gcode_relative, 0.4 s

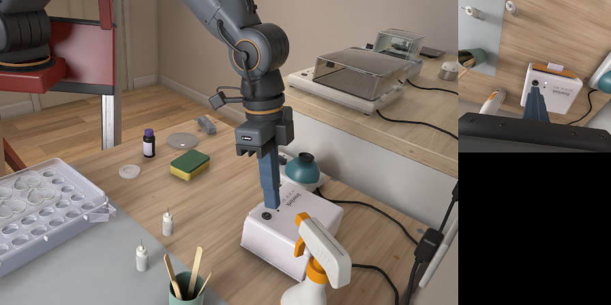R 482 620 122, 14 21 -97, -83 56 0, 0. Camera 981 483 523, -85 8 -52, 4 99 10

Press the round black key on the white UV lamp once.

G91 G1 X-14.3 Y-21.2 Z76.5 A0.1 B-0.1 C0.0 S69.0
